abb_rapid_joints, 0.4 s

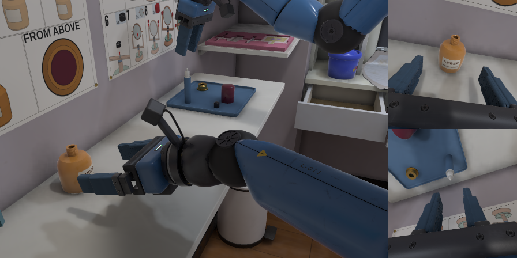R joints 6 27 94 1 -102 -4, 634 -274 155, 31 -1 -95, 4 100 0, 36. L joints -24 -13 98 -66 -33 -107, 534 133 57, 95 12 -29, 12 -99 0, 94. Torso joints 785. Base. Camera 173 467 358, 46 -77 -45, -86 -51 -1
T_ROB_R: MoveAbsJ [6.5,26.6,93.5,1.3,-102.3,-4.0], vmax, fine, tool0;
T_ROB_R: g_MoveTo 36.1;
T_ROB_L: MoveAbsJ [-24.3,-13.5,98.4,-66.3,-32.9,-107.5], vmax, fine, tool0;
T_ROB_L: g_MoveTo 94.0;
Set_torso [785.3];
Set_base [0.0,0.0,0.0];

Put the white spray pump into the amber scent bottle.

T_ROB_R: MoveAbsJ [6.6,24.6,92.4,1.3,-99.2,-4.2], vmax, fine, tool0;
T_ROB_L: MoveAbsJ [-22.6,-12.5,97.0,-65.6,-30.8,-108.6], vmax, fine, tool0;
